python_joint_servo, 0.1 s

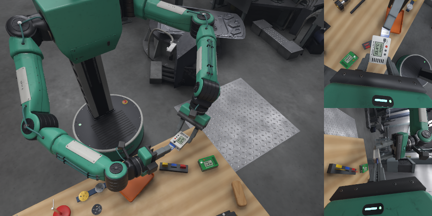R joints 63 19 -51 54 126 -67 8, 766 -23 156, 1 98 -22, -6 22 97, 1. L joints 91 26 -95 69 110 -62 143, 752 73 140, 12 -47 -88, -97 -25 0, 49. Torso joints 637. Camera 1021 -269 854, -48 39 -79, 60 80 4
right.servo_j([1.091, 0.327, -0.894, 0.944, 2.191, -1.176, 0.139])
right.gripper.move(0.001)
left.servo_j([1.590, 0.454, -1.665, 1.208, 1.916, -1.077, 2.488])
left.gripper.move(0.049)
torso.move(0.637)

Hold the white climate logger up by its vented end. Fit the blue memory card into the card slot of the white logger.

right.servo_j([1.089, 0.320, -0.896, 0.946, 2.186, -1.169, 0.141])
right.gripper.move(0.000)
left.servo_j([1.589, 0.455, -1.663, 1.208, 1.918, -1.074, 2.487])
left.gripper.move(0.039)
